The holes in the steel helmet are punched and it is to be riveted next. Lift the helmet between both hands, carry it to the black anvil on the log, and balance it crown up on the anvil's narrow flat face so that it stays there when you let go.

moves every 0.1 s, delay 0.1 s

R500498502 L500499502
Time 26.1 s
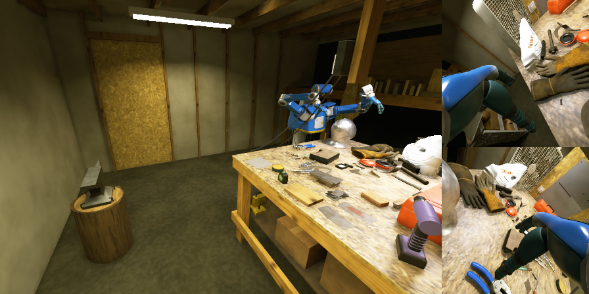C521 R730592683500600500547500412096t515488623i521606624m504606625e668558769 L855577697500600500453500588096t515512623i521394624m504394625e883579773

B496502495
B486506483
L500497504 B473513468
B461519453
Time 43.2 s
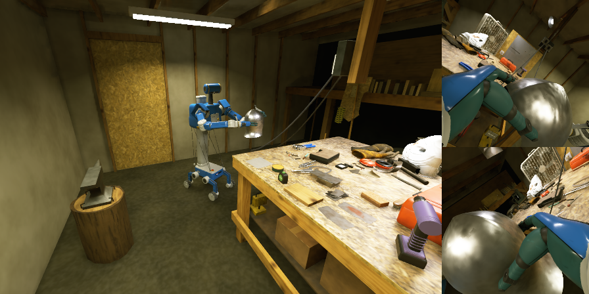C521 R573609716557514581582501443096t504478617i518612621m502611624e452617730 L597597750440512421421508561096t514522619i521394624m504388624e573639866

B476436482
B475434482
B475432481
B475431480
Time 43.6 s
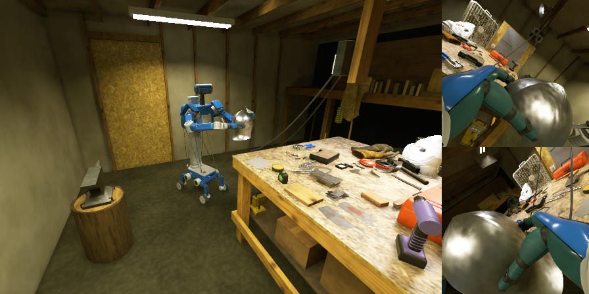C521 R540609696561514578579501438096t504478617i518612621m502611624e420617716 L566597729436512424425508565096t514522619i521394624m504388624e548639845

B474430480
B473429480
B473429480
B473427480
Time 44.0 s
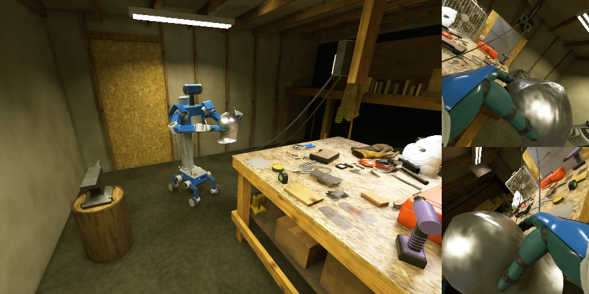C521 R502609675565513574575501434096t504478617i518612621m502611624e384617703 L530597706432512428429508569096t514522619i521394624m504388624e520639824

B473427480
B472426480
B472427480
B473427479
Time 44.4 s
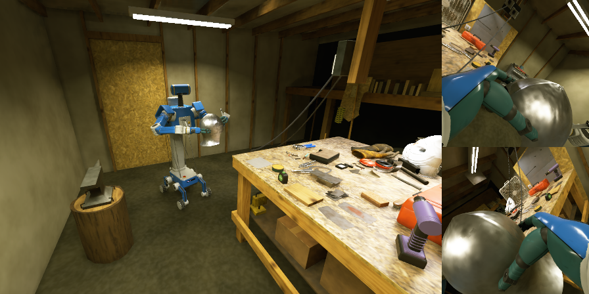C521 R462609657570513570571501429096t504478617i518612621m502611624e346617691 L492597686427512432433508574096t514522619i521394624m504388624e488639804

B473427479
B472427480
B472428480
B473427479
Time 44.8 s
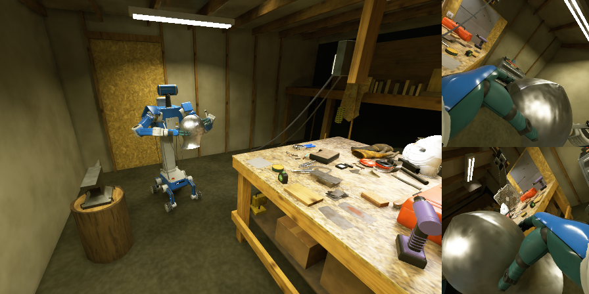C521 R420609640574513566567501425096t504478617i518612621m502611624e307617682 L452597668423512437437508578096t514522619i521394624m504388624e456639786

B473428480
B474430481
B474431481
B475432481
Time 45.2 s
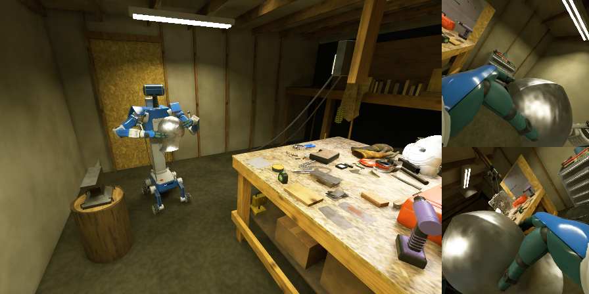C521 R378609626578513562562501422096t504478617i518612621m502611624e268617675 L411597652420512442442509581096t514522619i521394624m504388624e422639770

B475435481
B475435481
B476437482
B477438483
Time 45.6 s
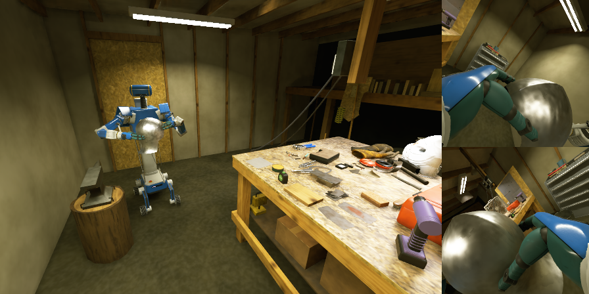C521 R339609616581513557557501418096t504478617i518612621m502611624e231617671 L374597640417512446447509584096t514522619i521394624m504388624e391639757

B478440483
B479442484
B480445485
B480447485
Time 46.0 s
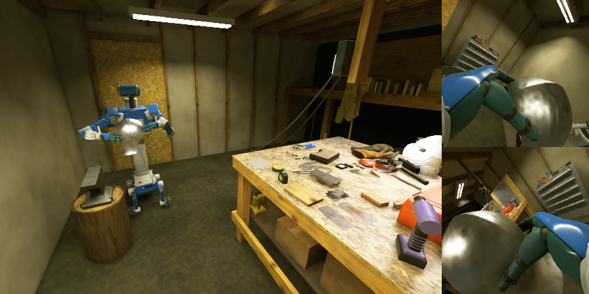C521 R303609608584513553553501415096t504478617i518612621m502611624e198617668 L338597630414512450451509587096t514522619i521394624m504388624e362639746

B481450486
B482452487
B483454487
B485457488
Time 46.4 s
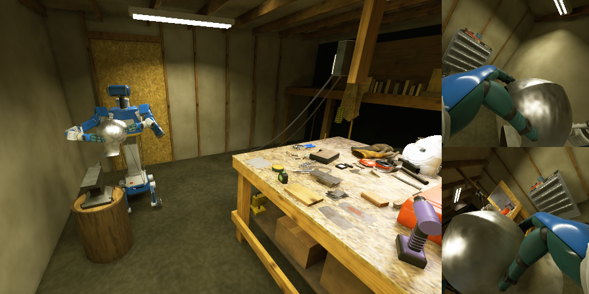C521 R272609604586513549550501413096t504478617i518612621m502611624e170617668 L309597624412512454455509589096t514522619i521394624m504388624e337639739

B486460489
B487463489
B487466490
B488469492
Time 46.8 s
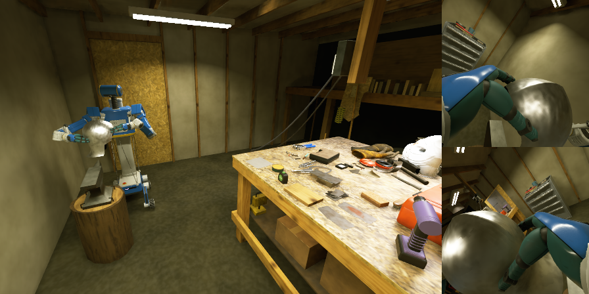C521 R247609600588513546547501412096t504478617i518612621m502611624e148617668 L285597619411512457458509590096t514522619i521394624m504388624e317639733

B490473493
B492476493
B492479494
B493482495
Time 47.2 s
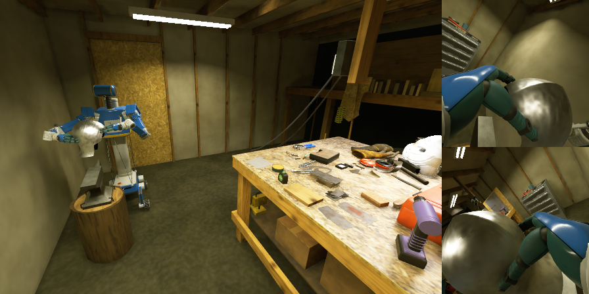C521 R230608599589513544545501411096t504478617i518612621m502611624e132617669 L268597617410512459460509591096t514522619i521394624m504388624e303639730

B495486496
B497489497
B498493498
B498496499
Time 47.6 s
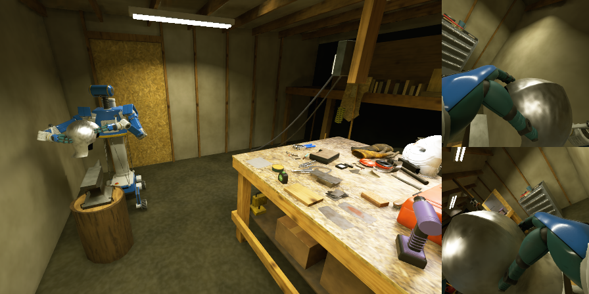C521 R221608598589513543544501410096t504478617i518612621m502611624e124617669 L259597616409512460461509592096t514522619i521394624m504388624e296639729

hold
hold
hold
hold
